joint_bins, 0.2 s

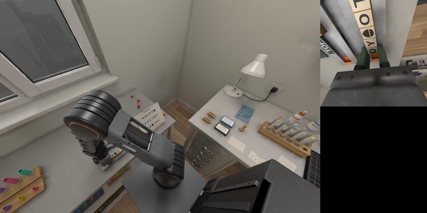R joints -35 34 125 2 21 123, 357 208 33, 0 1 -100, -100 0 0, 24. Torso joints 477. Base. Camera -3 113 742, 48 -45 -75, -69 -73 0

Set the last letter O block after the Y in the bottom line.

128 128 128 128 128 128 105 128 128 128 128
